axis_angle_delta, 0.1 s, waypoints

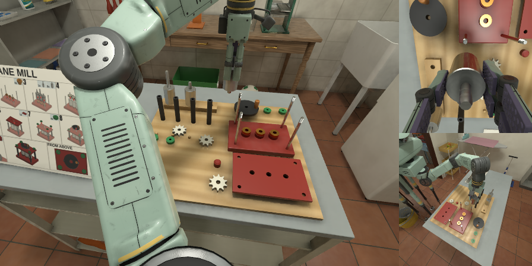R 730 -193 239, 1 0 -100, -96 29 -1, 43. Base. Head -10 45. Camera 237 -14 494, 70 -12 -70, -17 -99 0

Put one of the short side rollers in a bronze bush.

position: -5.1 -3.7 -1.1; rotation: -0.54 0.84 0.02 1.3; gripper: 3.3
base: 0.0 0.0 0.0
head: 0.2 -0.1
